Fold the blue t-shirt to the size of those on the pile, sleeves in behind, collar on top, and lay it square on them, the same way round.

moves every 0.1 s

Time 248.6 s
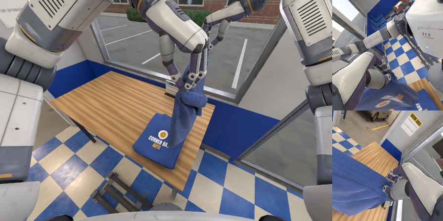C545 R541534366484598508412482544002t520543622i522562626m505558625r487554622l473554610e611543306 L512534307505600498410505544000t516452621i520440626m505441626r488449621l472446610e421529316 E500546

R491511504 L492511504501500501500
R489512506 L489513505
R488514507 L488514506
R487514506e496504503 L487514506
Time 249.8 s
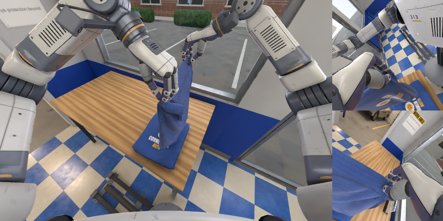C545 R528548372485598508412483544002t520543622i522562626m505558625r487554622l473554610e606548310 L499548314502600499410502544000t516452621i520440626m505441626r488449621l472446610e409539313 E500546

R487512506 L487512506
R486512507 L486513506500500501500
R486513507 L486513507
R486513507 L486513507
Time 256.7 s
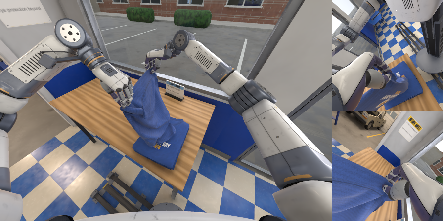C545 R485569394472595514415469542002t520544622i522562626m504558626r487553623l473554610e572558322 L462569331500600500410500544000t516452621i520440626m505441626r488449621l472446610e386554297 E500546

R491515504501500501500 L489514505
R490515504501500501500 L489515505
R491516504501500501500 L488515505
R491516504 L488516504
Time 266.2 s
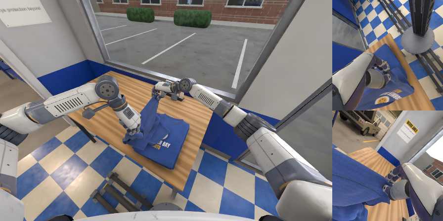C545 R491609387461590520419456540001t520544622i522562626m504558626r487554623l473554610e586586312 L462609327469594515416466541000t515451621i519439626m505440626r488448621l472446610e386566296 E500546

R515515495501500502500 L516515494504500507500
R516516495 L516515494504500508500
R516515495501500502500 L517515495504500508500
R517515495 L517516495504500508500
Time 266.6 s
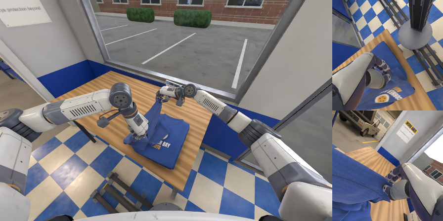C545 R496615385459589521420454539001t520544622i522562626m504558626r487554623l473554610e591591308 L467615325460589520420455539000t515451621i519439626m505440627r488448621l472446610e393568302 E500546

R516515495 L517516495504500507500
R516515495500500501500 L516516494504500507500m500516492
R515515495501500502500e511507489 L516515494504500507500e522503515
R516515495501500502500r501498499 L516515494503500508500
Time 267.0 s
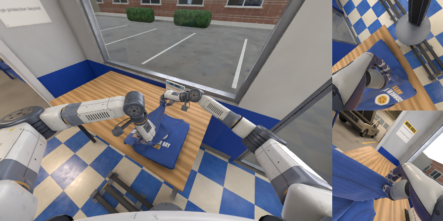C545 R502619384458588521421453539001t520544622i522562626m504558626r487554623l473554610e595594304 L473620323453585524424447537000t515451621i519439626m505440627r488448621l472446610e400570307 E500546

R516515495 L517515495503500507500
R515514495500500501500 L516515495503500507500
R513513496500500501500 L514513496504500506500
R510510497501500502500 L511511496503500505500
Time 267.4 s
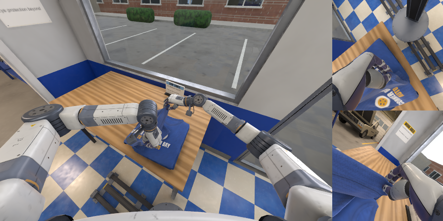C545 R508626382456587522422451539001t520544622i522562626m504558626r487553623l473554610e598598300 L479626321444578527430437534000t515451621i519439626m505440626r488448621l472446610e409572312 E500546

R509509497 L509509497502500504500
R507507498 L507507497501500503500
R506505498 L505505498501500503500
L503503499
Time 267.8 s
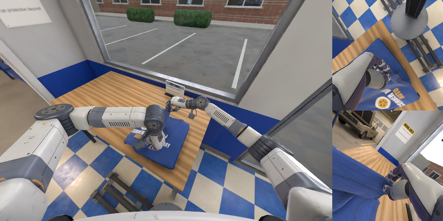C545 R510629381455587522422450538001t520544622i522562626m504558626r487553623l473554610e600600297 L481629321440575529433433533000t515451621i519439626m505441626r488448621l472446610e415574314 E500546

R501501500
hold
hold
hold
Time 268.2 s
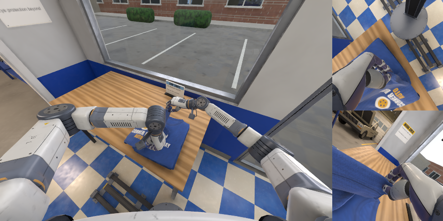C545 R511629381455587522422450538001t520544622i522562626m504558626r487553623l473554610e600600297 L482629321440574529433433532000t515451621i520439626m505441626r488448621l472446610e415574315 E500546

hold
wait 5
R502501499 L501502499501500500500
R503503499 L502504498
R505506498 L504506497
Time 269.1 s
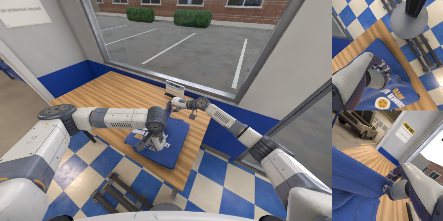C545 R511630381455587522422450538001t520544622i522562626m504558626r487553623l473554610e600600297 L482630320440574530433433532000t515451621i520439626m505441626r488448621l472446610e416574315 E500546

R505508498 L506508498
R507510497 L508510497
R509511497 L510512496
R511512496 L511512495501501501500
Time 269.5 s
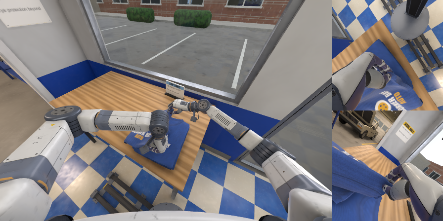C545 R514634379455587522422450538001t520544622i522562626m504558626r487553623l473554610e601602295 L485634319439574530433433532000t515451621i520439626m505441626r488448621l472446610e418577315 E500546

R512513496 L511513495
R512513495 L512513495
R512512495 L512512495500500501500
R512512495 L513511494
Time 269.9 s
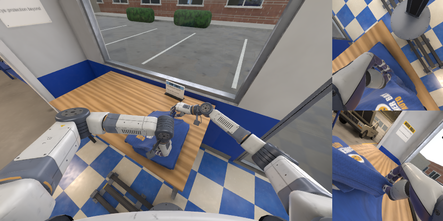C545 R518638378455587522422450538001t520544622i522562626m504558626r487554623l473554610e602604292 L489638318439573531435431532000t515451621i520439626m505441626r488448621l472446610e423580316 E500546

R512510495 L513511494
R513510494 L513510494501500500500
R514508494 L513509494
R514508494 L514508494
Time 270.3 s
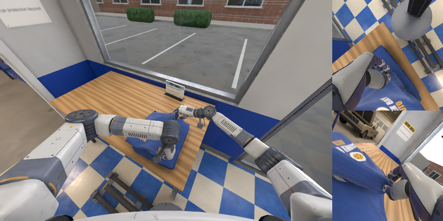C545 R523642376455587522422450538001t520544622i522562626m504558626r487554623l473554610e605606288 L494642315438572531435431531000t515451621i520439626m505441626r488448621l472446610e429583316 E500546

R514508495 L514508494
R514508494 L515508494
R515508494e509500492 L515507493
R515507494 L515507493
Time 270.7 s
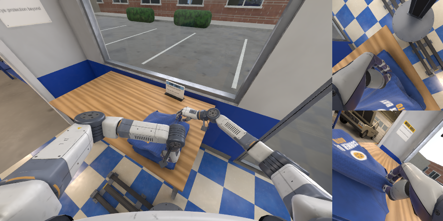C545 R529645373455587522422450538001t520544622i522562626m504558626r487554623l473554610e607607285 L500645313438572531435431531000t515451621i520439626m505441626r488448621l472446610e434585316 E500546

R516507494 L515506493
R516506493 L516506493
R516505493 L516505493
R515504493 L516505493
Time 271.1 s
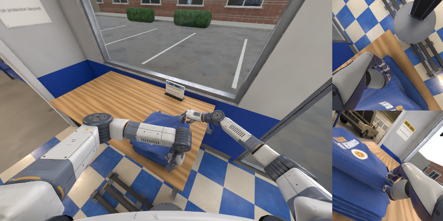C545 R534647371455587522422450538001t520544622i522562626m504558626r487554623l473554610e610607281 L506647310438572531435431531000t515451621i520439626m505441626r488448621l472446610e440587316 E500546

R514504494 L515504493
R513503495 L513503495
R511503495 L511502495
R509501496 L508502496
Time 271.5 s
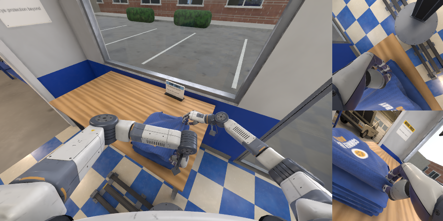C545 R539648369455587522422450538001t520544622i522562626m504558626r487554623l473554610e613607278 L510648308438572531435431531000t515451621i520439626m505441626r488448621l472446610e446589316 E500546

R506501497 L506501497
hold
R502501499 L502500499
R501500500
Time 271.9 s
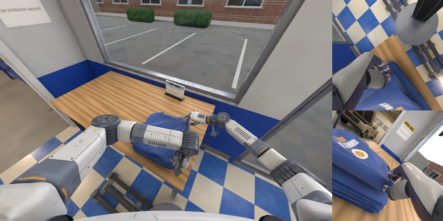C545 R540648368455587522422450538001t520544622i522562626m504558626r487554623l473554610e613607277 L512649308438572531435431531000t515451621i520439626m505441626r488448621l472446610e447589316 E500546

hold
L500500500
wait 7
R501503500 L501502498e502498501
R503506499 L502505496500500501500
R503508499 L503506495
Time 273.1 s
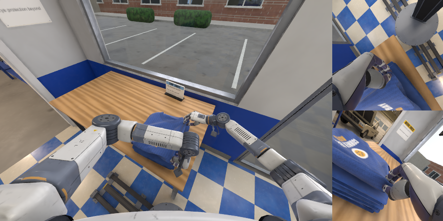C545 R540649368455587522422450538001t520544622i522562626m504558626r487554623l473554610e613607277 L512649307438572531435431531000t515451621i520439626m505441626r488448621l472446610e448589316 E500546

R503506499 L503506495
R502504500 L502504497499500500500
R502503500499500500500t501533480i497472488 L501503497t505470481
R502502500t500525487i498477491m500490495r500500499l499501500 Lt504479488i500522491m500511494r500499500l500499500
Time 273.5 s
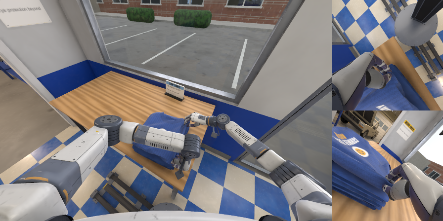C545 R541651367455587522422450538001t520544622i522562626m504558626r487554623l473554610e613608276 L513651306438572531436431532000t515451621i520439626m505441626r488448621l472446610e449590316 E500546

Rt497506498i498487496m500495498r500503499l499504500 L500501499t501497499i501511496m499505497r500495500l500495500
Rt495493502i498495498m500499499r500505499l500506500 Lt500511503i502503499m499501499r500494500
Rt494492502i497496499m500500499 Lt500514504r500495500l500494500
Rt495493501 Lt500513503
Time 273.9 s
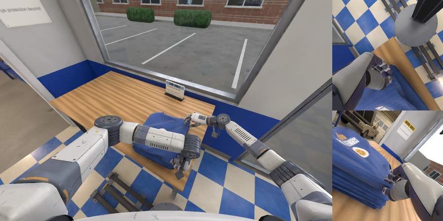C545 R542651367455587521422450538008t517536624i521560626m504558625r487558621l473560610e613608276 L513651305438572531436431532003t515461623i521442625m504442625r488442621l472441610e449590315 E500546

Rt496492500i499502499m500504500r500505500l500505500 L500500500t500510501i500496500m500496500r500495500l500494500
Rt498493500 Lt500505500
Rt499496500i500503499 Lt500502500i500496500
Rt501501500i501502500
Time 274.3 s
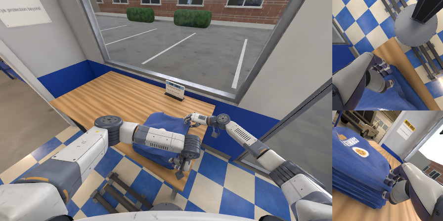C545 R542651367455587521422450538019t513528624i520562625m504562625r487563621l473565610e613608276 L513651305438572531436431532016t515469624i521438625m504438625r488437621l472435610e449590315 E500546

Rt502499500i501505501m500504500r500504500l500504500 Lt500503500i500495500m500496500r500496500l500496500
Lm500496500
hold
Rt500499500
Rt500497500i500503500m500504500r500503500l500504500 Lt500504500i500497500m500496500r500496500l500496500
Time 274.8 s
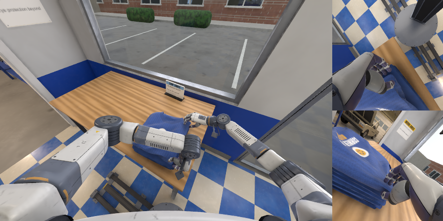C545 R542651367455587521422450538024t515527624i521566626m504566625r487567621l473568610e613608276 L513651305438572531436431532023t515472624i521434625m504434625r488434621l472432610e449590315 E500546

hold
hold
Lt500501500
Rt500496500i500503500m500503500r500503500l500503500 Lt500503500i500497500m500497500r500497500l500497500
hold
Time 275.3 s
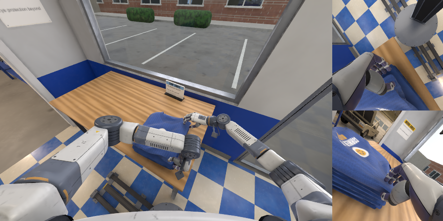C545 R542651367455587521422450538030t515525624i521569626m504570625r487570622l473572610e613608276 L513651305438572531436431532030t515476624i521431625m504430625r488430622l472428610e449590315 E500546

hold
Rr500501500
Rt500497500i500504500m500503500r500504500l500503500 Lt500504500i500496500m500497500r500497500l500497500
Rt500497500 L501500500
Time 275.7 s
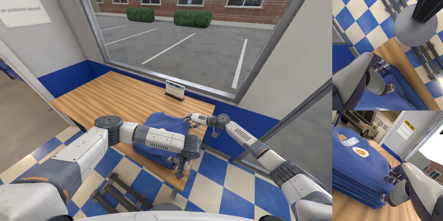C545 R542651367455587521422450538037t515521624i521573626m504573625r487573622l473575610e613608276 L513651305438572531436431532037t515479624i521427625m504427625r488426622l472424610e449590315 E500546

R501500499
R502498499 L503499498500500499500
R504496498 L505498497499500498500
R505493498500500499500 L509497496
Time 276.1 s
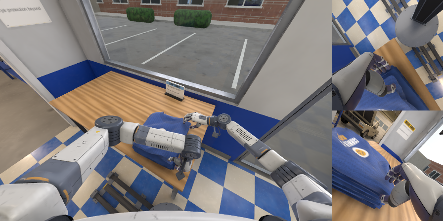C545 R543650367455587521422450538042t515519624i521576626m504575625r487576622l473577610e613608276 L514651305439573530435432532042t514482624i521424625m504425625r488424622l472423610e450590315 E500546

R506491497 L511496495499500498500
R507489496499500499500 L512496494499500498500
R508488496499500499500 L512495494499500498500
R509487496 L510494495499500498500
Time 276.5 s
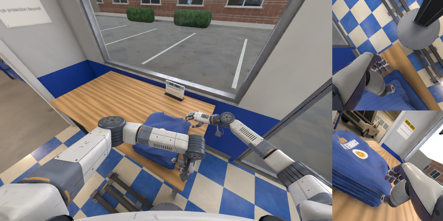C545 R545647366456588521422452539042t515519624i521576626m504575625r487576622l473577610e617605275 L518650303440575529433433533042t514482624i521424625m504425625r488424622l472423610e453591315 E500546

R508487496499500498500e512488498 L509493496499500497500
R508487496e512487499 L506493497498500495500
R507487497499500497500 L504492498497500493500
R506488497499500497500 L501491499496500492500
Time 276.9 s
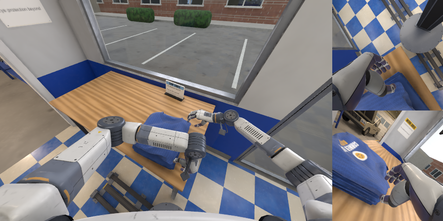C545 R548642364459589520420455539042t515519624i521576626m504575625r487576622l473577610e621601274 L521647301446579527429439535042t514482624i521424625m504425625r488424622l472423610e452591315 E500546

R506488497498500496500 L501490499495500491500
R506488497498500497500 L500489500495500491500
R506487497498500497500 L501488500495500490500
R506487497498500497500 L500487500495500490500
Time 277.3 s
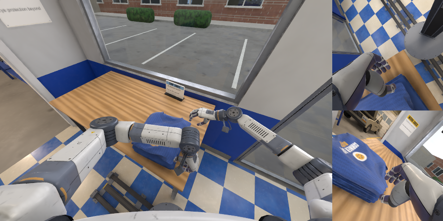C545 R551637363463591518418459541042t515519624i521576626m504575625r487576622l473577610e624597274 L522643301456587522422451539042t514482624i521424625m504425625r488424622l472423610e446591315 E500546

R506487497498500496500 L500486500495500491500
R507486497498500496500 L500484500495500491500
R507486497498500496500 L500482500495500491500
R507486497498500497500 L500482500495500490500
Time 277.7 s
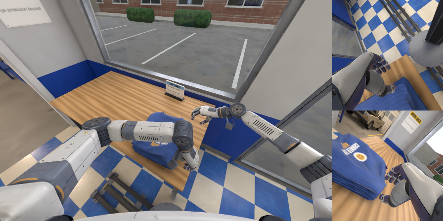C545 R553632362468593515416464542042t515519624i521576626m504575625r487576622l473577610e627592274 L522637301467593516417463542042t514482624i521424625m504425625r488424622l472423610e440591314 E500546

R506486497498500497500 L500481500496500490500
R506485497498500497500 L499480501496500491500
R506484497498500496500 L499479501495500491500
R506484497499500496500 L499479501495500491500
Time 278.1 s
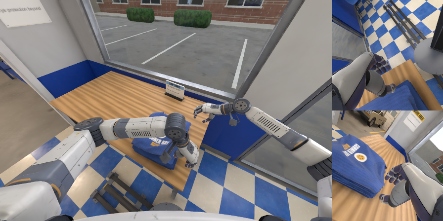C545 R556626361472595513415469543042t515519624i521576626m504575625r487576622l473577610e629588275 L522629301479597510413476543042t514482624i521424625m504425625r488424622l472423610e434591314 E500546

R506485497499500496500 L500478500495500490500
R506484497498499496500 L499477500495500490500
R506485498498500497500 L499478501495500491500
R503489498 L499485501
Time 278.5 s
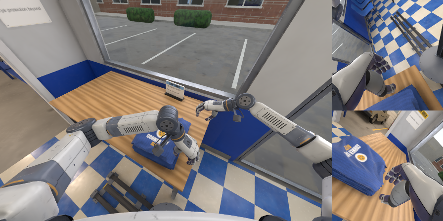C545 R558621359476596511414474543042t515519624i521576626m504575625r487576622l473577610e631584275 L523621301491600504411490545042t514482624i521424625m504425625r488424622l472423610e429591313 E500546

hold
R501499500 L500499500
L500500500500499500500
hold
